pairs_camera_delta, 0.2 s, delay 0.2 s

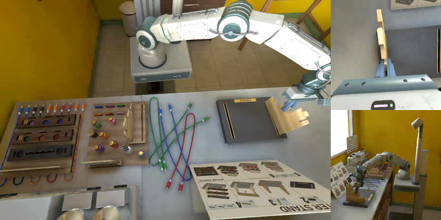R 555 -6 676, 1 62 79, -100 5 -3, 6. Base. Camera 740, 1 -40 -92

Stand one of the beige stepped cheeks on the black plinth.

position x=+0 y=+3 z=+4 rotation rx=+1.8 ry=+0.1 rz=+0.0 grip=-6
